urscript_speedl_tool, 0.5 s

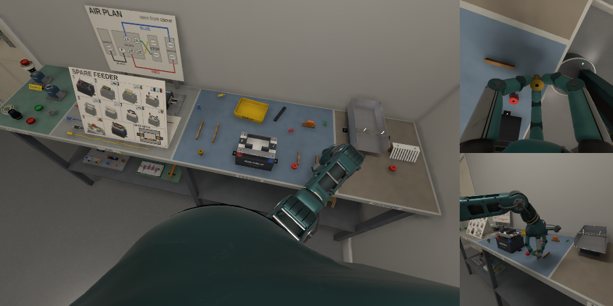R 371 765 370, 0 100 0, -43 0 -90, 20, tips 0 -18 152, 17 10 152, -16 9 152. Base. Camera 1688, 0 86 52, 100 0 0

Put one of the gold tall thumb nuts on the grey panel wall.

speedl(in_tool([-0.008, -0.003, -0.015, 0.07, 0.03, -0.05]), a=5)
rq_move(246)
set_thumb([0.000, 0.003, -0.001])
set_index([-0.005, -0.004, -0.002])
set_middle([0.003, -0.002, -0.002])
set_base([0.000, 0.000, 0.000])
